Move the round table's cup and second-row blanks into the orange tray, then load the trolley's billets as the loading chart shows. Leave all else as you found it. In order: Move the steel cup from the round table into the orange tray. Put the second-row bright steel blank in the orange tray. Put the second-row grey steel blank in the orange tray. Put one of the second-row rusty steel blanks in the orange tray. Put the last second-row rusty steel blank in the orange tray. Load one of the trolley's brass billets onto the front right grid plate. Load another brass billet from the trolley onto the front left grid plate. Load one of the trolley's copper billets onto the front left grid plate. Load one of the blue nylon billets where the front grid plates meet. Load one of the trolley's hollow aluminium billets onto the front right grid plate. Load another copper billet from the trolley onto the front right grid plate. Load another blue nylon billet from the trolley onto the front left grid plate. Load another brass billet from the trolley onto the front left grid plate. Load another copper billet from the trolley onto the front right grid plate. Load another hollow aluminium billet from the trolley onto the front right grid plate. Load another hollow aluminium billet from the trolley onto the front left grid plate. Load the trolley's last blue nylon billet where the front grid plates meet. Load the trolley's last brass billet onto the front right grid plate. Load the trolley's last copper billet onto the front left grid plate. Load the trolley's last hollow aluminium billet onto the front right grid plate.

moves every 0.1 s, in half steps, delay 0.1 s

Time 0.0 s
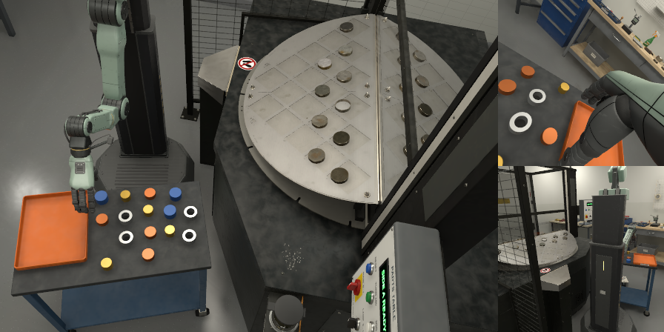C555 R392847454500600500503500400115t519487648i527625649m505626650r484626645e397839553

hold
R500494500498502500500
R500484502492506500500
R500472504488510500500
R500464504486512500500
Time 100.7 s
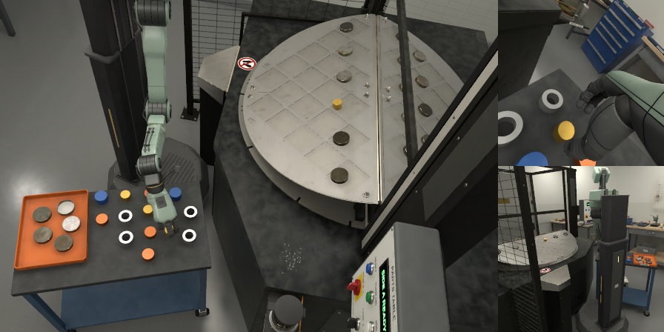C555 R460874439500600500538500407062t520516649i531596650m508596650r487548579e442837549

R500518500t500504500i500496500m500497500
R500536500t500506500i500495500m500495500
R500546500i500495500
R500546497t499504500i500495500m500495500
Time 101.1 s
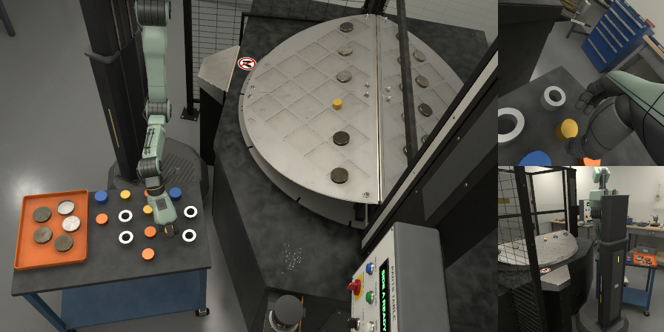C555 R460880439500600500538500407053t520520649i531592650m508592650r487548579e442837550

R499544499t499504500i500495500m500495500
R500538500i500495500m500495500
R500530500t500504500i500495500m500495500
R500518500t500504500i500495500m500495500
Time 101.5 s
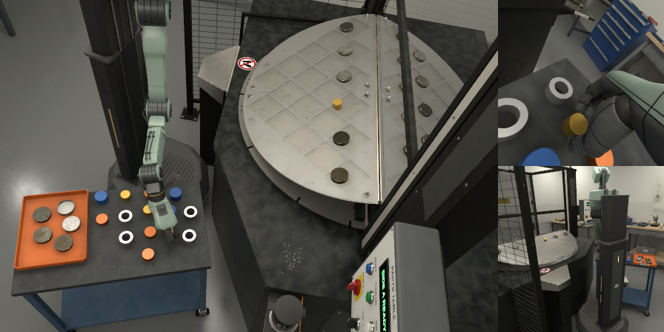C555 R460889439500600500538500408043t519524649i531586650m508586650r487548579e442837551

R499508501t500504500i500495500m500495500
Rt500504500i500495500m500495500
R500500500t500505500i500495500m500495500
Rt501506499i500497499m500498499
Rt502520495i499491497m499492497r500501498
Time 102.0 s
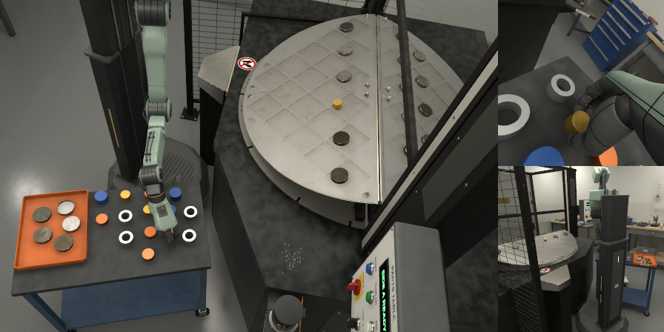C555 R460890439500600500538500407034t519528649i531581650m508581650r487548579e442837551

Rt503533489i498485495m499486494r500500496
Rt504537487i497482494m499483493
Rt504537487i497481494m499482493r500500497
Rt504536487i497480494r500500497
Rr500500497
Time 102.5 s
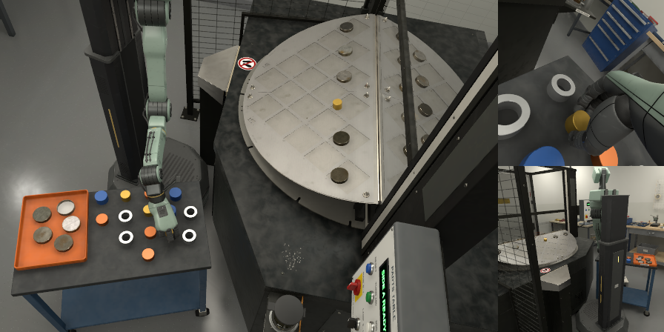C555 R460890439500600500538500408031t519531648i531580650m507580649r487548575e442837551

R500496500r500501497
R500478500r500501497
R501454501
R506424506t503536487r500501497
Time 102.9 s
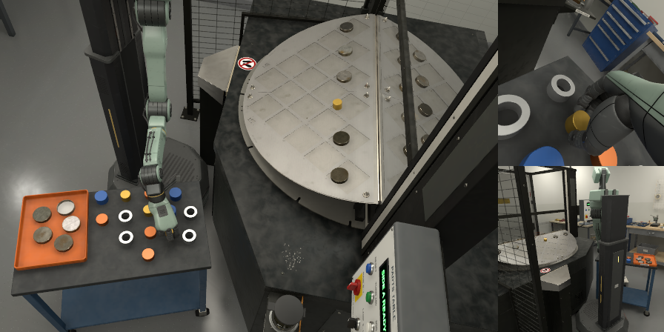C555 R460887439500600500538500408031t519531648i531580650m507580649r487549571e442837551

R514406517499496499500
R539422543499490499500
R561450569500486497500r500502498
R574466582500484497500
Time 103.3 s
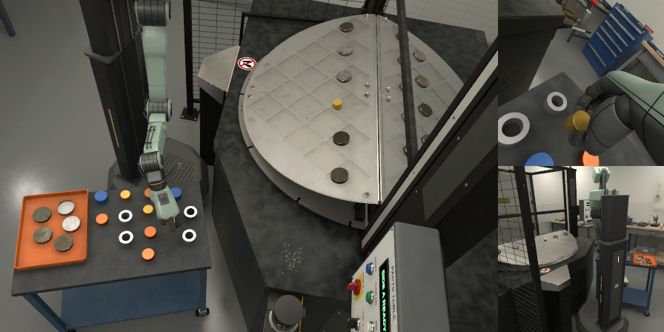C555 R466871446500600498542498409031t519531648i531580650m507580649r487550569e444839556

R575472586499484499500
R575474586499482499500
R574474585500482497500
R575472583500484497500
